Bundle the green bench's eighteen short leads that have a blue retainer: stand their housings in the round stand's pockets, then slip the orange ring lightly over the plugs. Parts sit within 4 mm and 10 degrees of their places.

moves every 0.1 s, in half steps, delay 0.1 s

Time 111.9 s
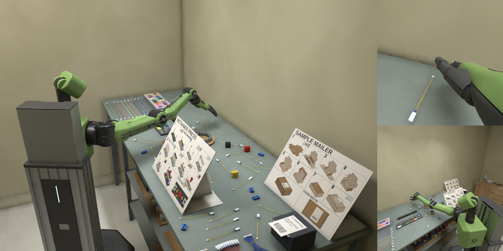C524 R521710762487594531597506522026t562601575i525638602m504646609r483639604e458683686

Rt493473513i491432527m500415505r504431518
Rt483460510i495418516m502406470r507402486
Rt471453499i499444503m503435451r507420453
Ri500474497m502476464r504462453
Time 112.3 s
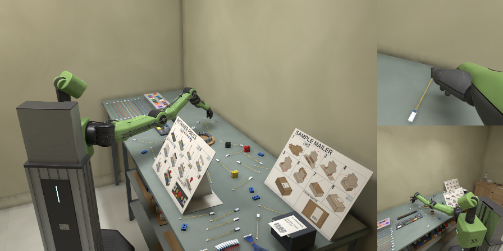C524 R521710762487594531597506522000t548581586i516579629m504567615r486578617e458683686

Ri500491498
Rt491492497i500497499m500499494r500499493
Rr500500495
Rt497498499m500500496
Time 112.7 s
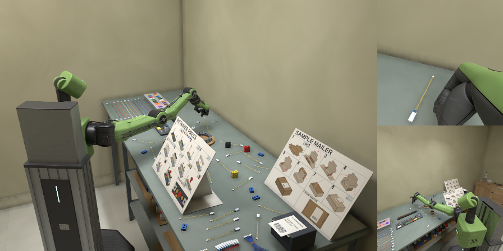C524 R521710762487594531597506522000t524546581i517550625m506543578r490540570e458683686

hold
hold
R498510522508500494500
R497522541516502487500
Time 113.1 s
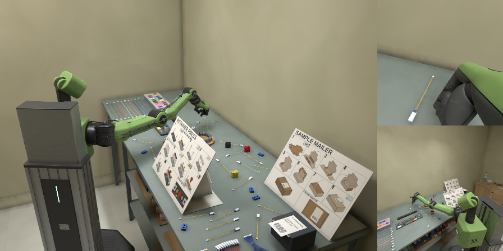C524 R521710762487594531597506522000t521544581i517548625m506543574r490540566e458683686

R493534549519502487500
R494540542517502488500
R495540527
R497540513505500497500
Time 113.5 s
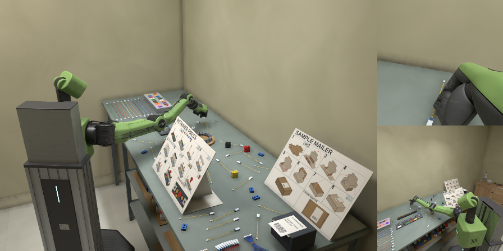C524 R521716771496591542598495521000t521544581i517548625m506543574r490540566e455691687

R499530504
R500522500
R500516500
R498514499500500500500
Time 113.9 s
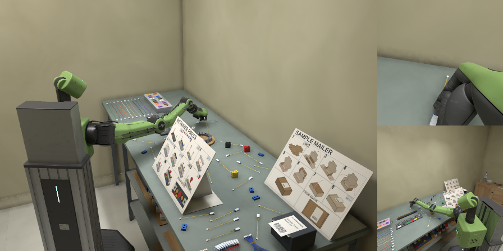C524 R520723773497590544598493520000t521544581i517548625m506543574r490540566e455694687

R498508499
hold
hold
R494500498497500503500
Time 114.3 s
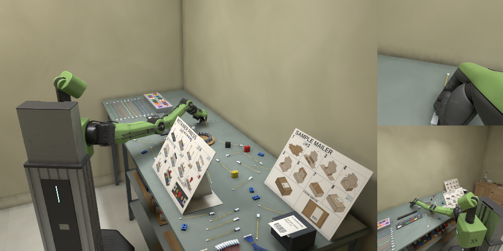C524 R520725773498590544598493520000t521544581i517548625m506543574r490540566e455695687

R488500498496500505500
R486498498493498505500
R486498498493498505500
R481498497492500506500
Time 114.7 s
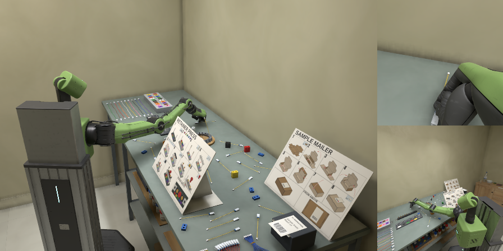C524 R518725772495591541598496521000t521544581i517548625m506543574r490540566e454694687

R475500495491500508500
R473498495491498508500
R473498495491498508500
R473500495490498509500
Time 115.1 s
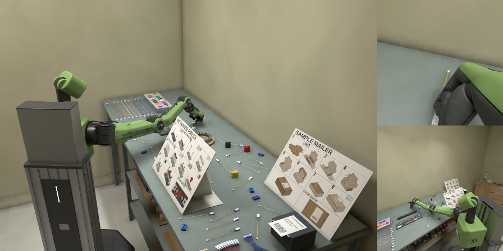C524 R513724771489593535598503522000t521544581i517548625m506543574r490540566e453694688

R475500495491500511500
R474498497492500509500
R473498495491500508500
R473500495491500508500
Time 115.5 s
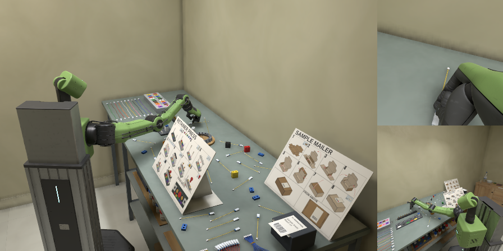C524 R507724770483594529597511521000t521544581i517548625m506543574r490540566e452693690

R473500495492500509500
R474500497492500509500
R475500495492498509500
R485500496
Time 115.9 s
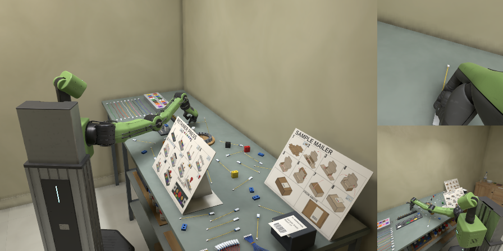C524 R501725769477594523596519521000t521544581i517548625m506543574r490540566e450692691

R494496498499500502500
R498490499
R500480500
R500466500502498501500
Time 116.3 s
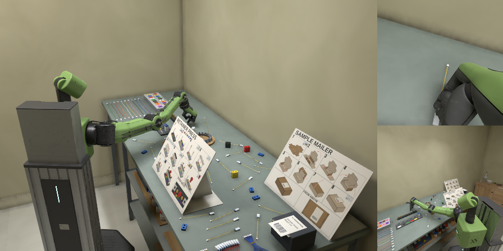C524 R500723769475594522596520521000t521544581i517548625m506543574r490540566e450691691

R500456500503498500500
R500450500503498500500
R500448500503498500500
R500466500503498500500
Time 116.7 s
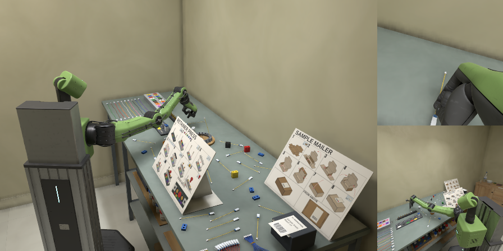C524 R500715769475594523595520522000t521544581i517548625m506543574r490540566e450687692

R500486500
hold
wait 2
Rt500500507i499508502
Rt498493527i498521504
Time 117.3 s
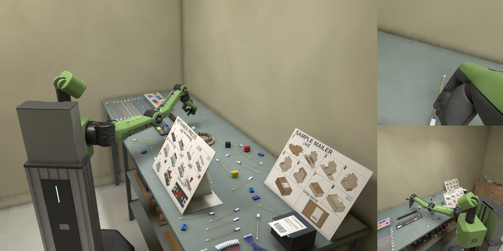C524 R500711769475594524595520523000t521544581i517548625m506543574r490540566e450685692

Rt496469542i498542502
Rt495446535i499549498
Rt496451518
hold
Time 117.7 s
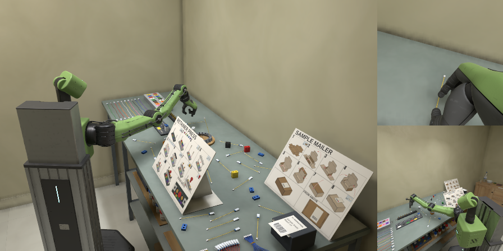C524 R500711769475594524595520523031t517519622i515586628m506543574r490540566e450685692

Ri500506498
Rt500496499
hold
B500500505
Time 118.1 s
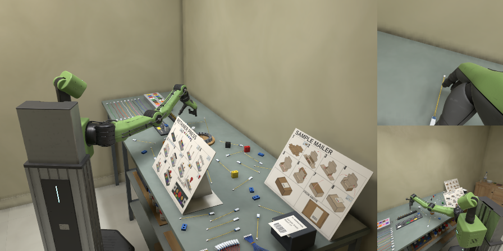C524 R500711769475594524595520523069t515489624i515604624m506543574r490540566e450685692

B500500513
B500500525
R496500502 B500500536
B500500546
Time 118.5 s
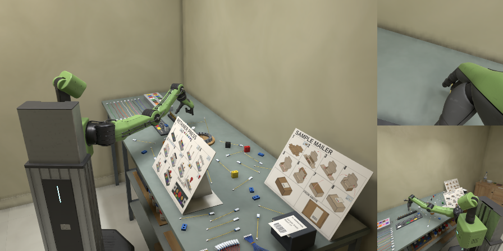C524 R492711776473594523594520528071t515488623i515604624m506543574r490540566e448685695

R496500502 B500500554
B500500561
B500500568
R497500500 B500500573
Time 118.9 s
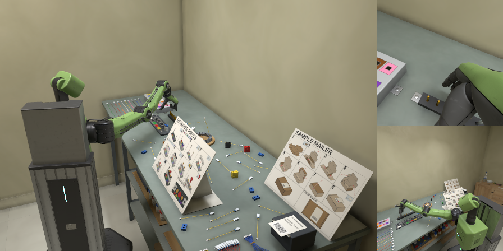C524 R462711796470594518588520543071t515488623i515604624m506543574r490540566e433685708

B500500578
R498500501 B501500580
R498500501 B501500582
B500500581
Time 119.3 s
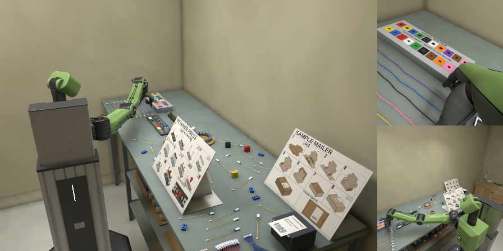C524 R416711816466594511576520562071t515488623i515604624m506543574r490540566e409686723

B500500580
B500500576
B500500571
B500500566
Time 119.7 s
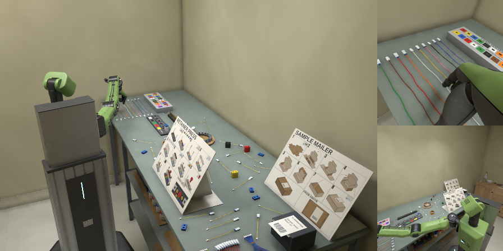C524 R366711824465594503559520578071t515488623i515604624m506543574r490540566e381686733

R502498500 B501500559
B501500550
B500500541
B500500531
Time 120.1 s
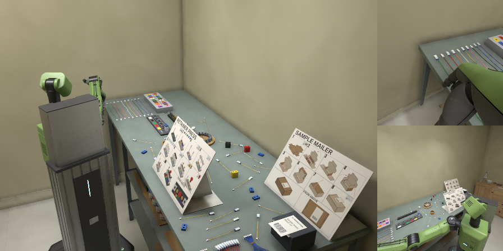C524 R331711823465594497545520587071t515488623i515604624m506543574r490540566e358686735

R504498500 B500500521
B500500510
R504500502 B502500499
B507500488
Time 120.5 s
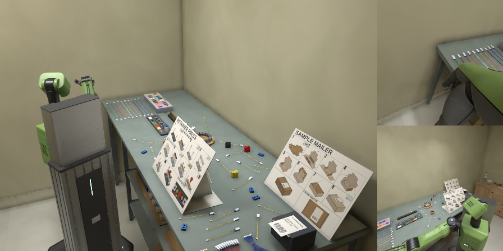C524 R320711821466594495541520589071t515488623i515604624m506543574r490540566e350686735

B513499477
R500500502 B520499467
R502500502 B525499458
B530498451
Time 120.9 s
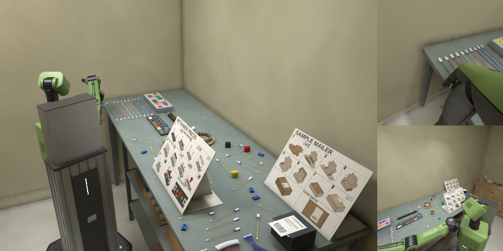C524 R333711828465594498548520586071t515488623i515604624m506543574r490540566e355686739

B535498442
R502500502 B539498436
B542497430
R502500500 B544497424
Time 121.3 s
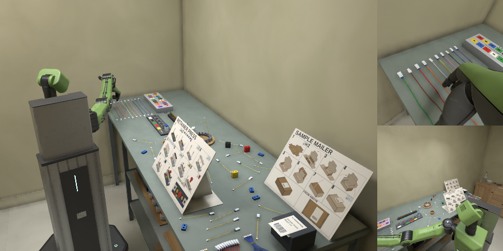C524 R362711840465594504562520576071t515488623i515604624m506543574r490540566e367685748

B546496421
B547496420
B547496420
B546496423
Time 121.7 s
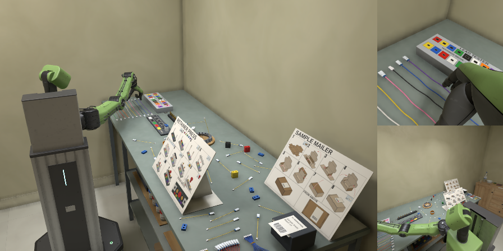C524 R404711847467594512579520559071t515488623i515604624m506543574r490540566e386685756

B544497425
B542497430
B539497434
B535497440
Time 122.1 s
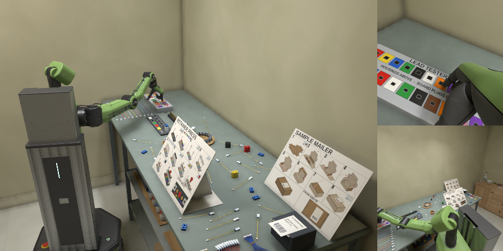C524 R439711845470594518588520542071t515488623i515604624m506543574r490540566e406685760

R499500498 B530498449
B524498460
B519499469
R497498500 B513499479
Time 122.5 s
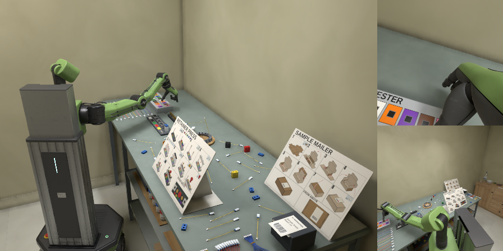C524 R468711838474594523594520526071t515488623i515604624m506543574r490540566e420685760

B507499488
R496500502
hold
hold
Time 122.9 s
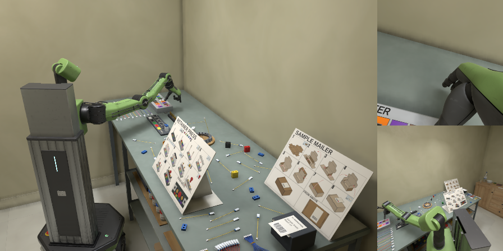C524 R472711838474594524595520524071t515488623i515604624m506543574r490540566e423685760

hold
hold
hold
hold
